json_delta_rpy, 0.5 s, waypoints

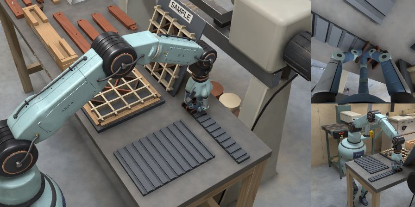R 622 3 30, 0 -1 -100, 1 100 -1, 1, tips 0 -11 146, 5 5 145, -5 5 144. Base. Camera -65 -781 1092, 38 59 -71, 84 -55 -1

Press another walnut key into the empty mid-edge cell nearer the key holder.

{"arm": {"position": {"x": -0.4, "y": 0.3, "z": 18.7}, "grip": 0.20, "thumb": {"thumb_x": 0.0, "thumb_y": 26.3, "thumb_z": -17.7}, "index": {"index_x": -26.6, "index_y": -17.8, "index_z": -25.5}, "middle": {"middle_x": 27.1, "middle_y": -18.1, "middle_z": -24.9}}, "base": {"forward": 0.0, "left": -0.1, "turn_left": 0.0}}
